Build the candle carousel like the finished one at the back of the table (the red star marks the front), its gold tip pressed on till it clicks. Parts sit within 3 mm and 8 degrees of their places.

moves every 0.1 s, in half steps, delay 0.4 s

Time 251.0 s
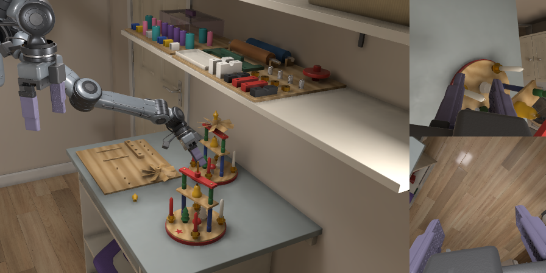C525 R420602484500600500476500403094e363531536 L508721664554577466512452413034e403644646

L415544604526510513500e438548557
L419538586523510514500e439538553
L424532569522510515500e443530548
L435526554517510514500e452522542
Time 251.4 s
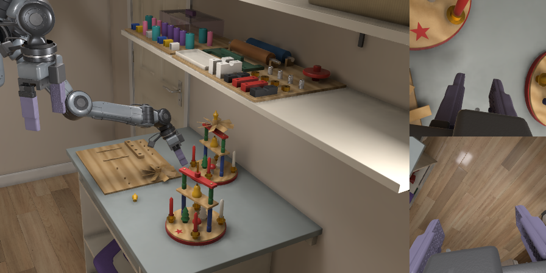C525 R419602484500600500476500403094e363531536 L489736696546587484513475404034e391660660

L447518541513510512500e463516534
L461512527509508508500e472510523
L478508515506504505500e482506513
L490504507e493502507
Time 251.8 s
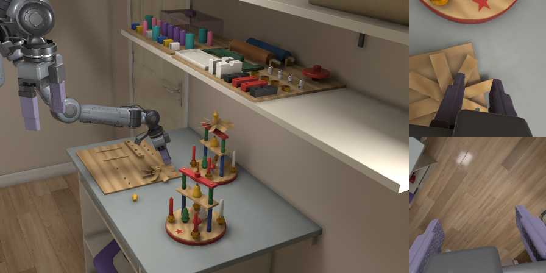C525 R419602484500600500476500403094e363531536 L471744714535594497507494400034e377669672

hold
hold
hold
L499514499501502501508
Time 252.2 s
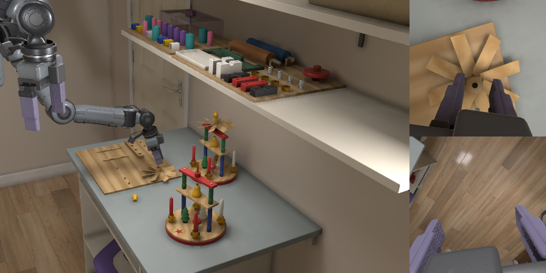C525 R419602484500600500475500403094e363531536 L464747720529596501503500400034e371671677

L499530499
L499536499501500501500
L500532500501500501500
L500526500
L499520501
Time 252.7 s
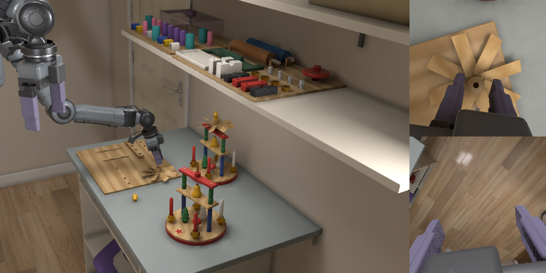C525 R420602484500600500475500403094e363531536 L463748720529596501502500400034e371671678

L500512500
hold
hold
L500500500500500500460
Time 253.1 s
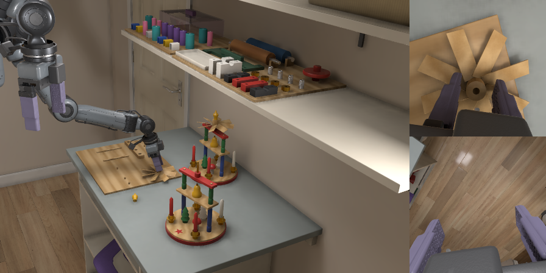C525 R420602484500600500475500403094e363531536 L463755720528596502502501400042e373670680

L499500499500500500460
L500500500500500500460
hold
hold
L500500500500500500471
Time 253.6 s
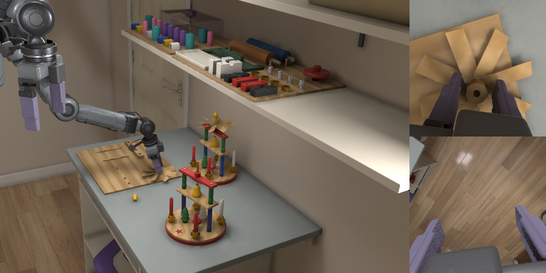C525 R420602484500600500476500403094e363531536 L463756720528596502502501400042e373669681

hold
hold
hold
hold
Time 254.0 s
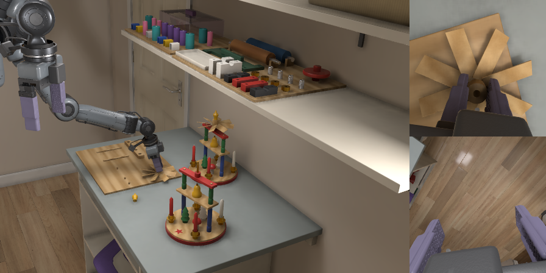C525 R420602484500600500476500403094e363531536 L463756720528596502502501400026e373669681

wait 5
L500482500
L501460499
L503436491
L505420483
L515414467499498501500
L521416451
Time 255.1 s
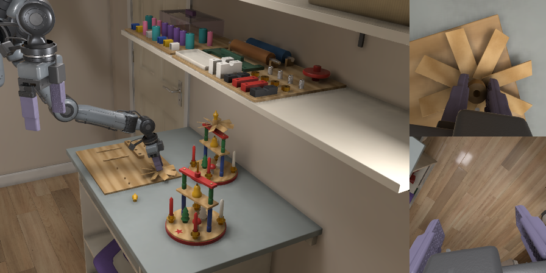C525 R420602484500600500475500403094e363531536 L463755720528596502502501400025e373670680

L527420437499496501500
L529428428500494503500
L535434423500494503500
L536438418499494501500
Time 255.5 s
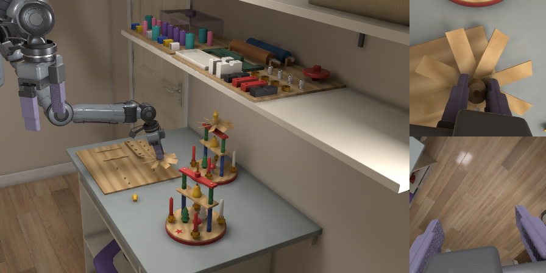C525 R419602484500600500475500403094e363531536 L466736714528596502503501400025e369672675

L536442416500494500500
L536446416500494500500
L536446416500494500500
L539446415499494499500
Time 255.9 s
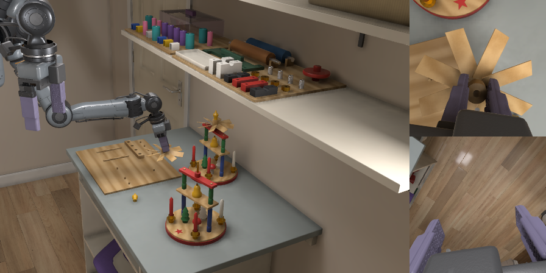C525 R420602484500600500475500403094e363531536 L472720698526596503507501400025e371672671

L537446414499494499500
L537446414500494500500
L537446414500494500500
L536446416499494499500
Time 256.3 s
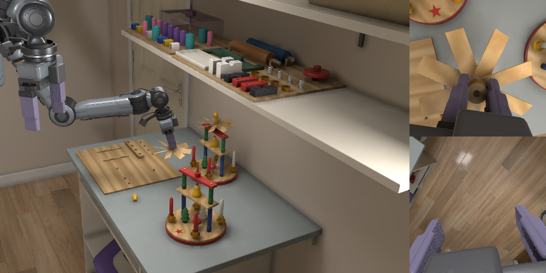C525 R420602484500600500476500403094e363531536 L480708679526596505512501401025e376669670

L537446414500494497500
L537446414
L539448413500496497500
L537454411500494497500
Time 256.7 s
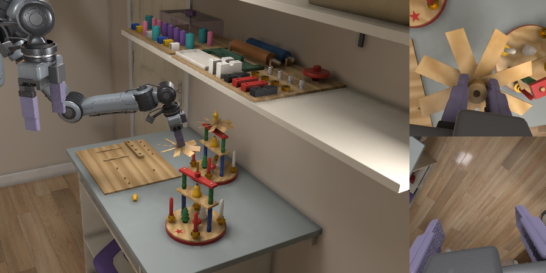C525 R420602484500600500476500403094e363531536 L489696660526596506517501401025e385664666

L537464411500494497500
L536476418499496499500
L529500431
L521522448499500499500
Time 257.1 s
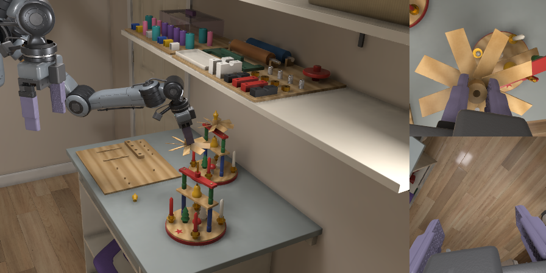C525 R420602484500600500476500403094e363531536 L497684640528596507521501402025e396655660

L512534470
L505532486499500499500
L501520496
hold
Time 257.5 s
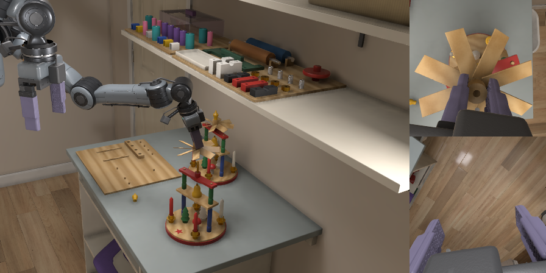C525 R420602484500600500476500403094e363531536 L504681624528596508524501403025e404643649

hold
L499502501
L500506503
L501508501
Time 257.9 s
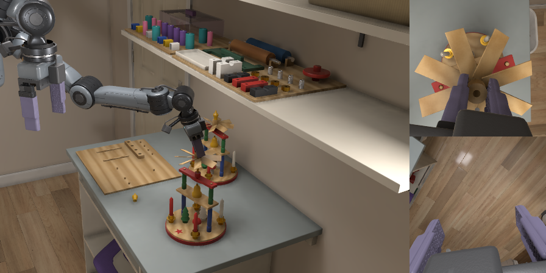C525 R419602484500600500476500403094e363531536 L506687621529595507524500403025e405642646

L501510501
L501512501
L500512503
L500510500
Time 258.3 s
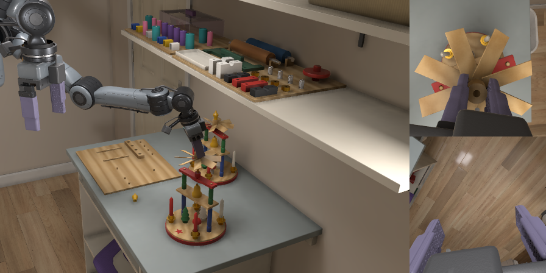C525 R419602484500600500476500403094e363531536 L506688621529595507524500403025e404642646

L500510500
L500510500
L500508500
hold
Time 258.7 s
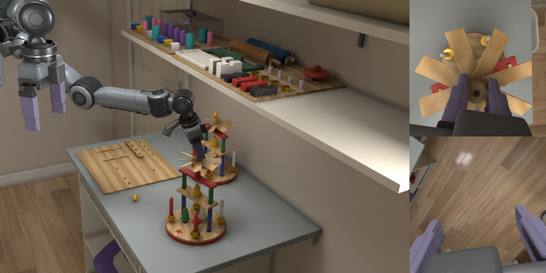C525 R420602484500600500475500403094e363531536 L506690621529595507524500403025e404642646

L500502500
hold
hold
L500500500
